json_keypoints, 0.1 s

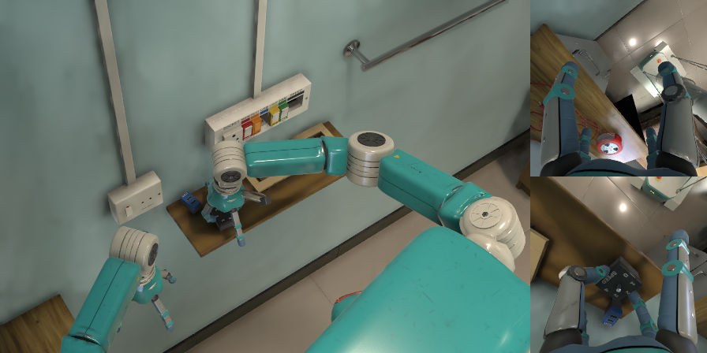R 546 -118 36, 7 -2 -100, 32 95 1, 38, tips 0 -25 123, 85 0 117, 0 27 123, -84 0 118. L 477 175 109, 0 0 -100, 0 -100 0, 126, tips 0 73 123, 73 0 123, 0 -73 123, -73 0 123. Base. Camera -76 517 1431, 37 -45 -81, -73 -68 5
{"right": {"points": [537.8, -116.4, 155.7, 536.5, -146.1, 35.9, 555.2, -90.9, 36.2], "thumb": [0.0, -24.8, 122.5], "index": [85.1, 0.0, 117.4], "middle": [0.0, 26.9, 122.9], "ring": [-84.0, 0.0, 117.7]}, "left": {"points": [477.1, 174.9, 229.0, 476.9, 101.8, 109.0, 476.9, 247.9, 108.9], "thumb": [0.0, 72.7, 123.1], "index": [72.8, 0.0, 123.1], "middle": [0.0, -72.8, 123.1], "ring": [-72.8, 0.0, 123.1]}, "base": [0.0, 0.0, 0.000]}

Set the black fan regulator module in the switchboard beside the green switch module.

{"right": {"points": [521.3, -118.6, 168.4, 534.2, -143.7, 49.8, 552.9, -104.8, 51.5], "thumb": [0.0, 1.7, 107.9], "index": [84.7, 0.0, 117.9], "middle": [0.0, -10.1, 100.1], "ring": [-79.5, 0.0, 119.7]}, "left": {"points": [476.7, 174.8, 229.1, 476.6, 101.7, 109.1, 476.6, 247.8, 109.1]}}
